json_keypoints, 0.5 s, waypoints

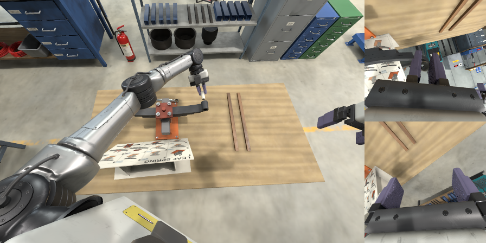R 530 -330 1237, 0 0 -100, 0 -100 0, 94. L 628 118 1004, -41 -58 -70, 46 -80 39, 17. Base. Camera 211 26 1595, 33 17 -93, 46 -89 0
{"right": {"points": [529.9, -330.2, 1356.9, 529.9, -273.2, 1236.9, 529.9, -387.2, 1236.9]}, "left": {"points": [676.8, 187.4, 1087.8, 636.0, 103.0, 1010.7, 619.1, 132.2, 996.4]}, "base": [0.0, 0.0, 0.000]}

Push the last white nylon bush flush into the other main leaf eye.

{"right": {"points": [529.9, -330.3, 1356.9, 529.9, -273.3, 1236.9, 529.9, -387.3, 1236.9]}, "left": {"points": [675.5, 181.4, 1077.5, 631.2, 103.8, 996.9, 622.0, 119.7, 989.1]}, "base": [0.1, -0.1, 0.000]}
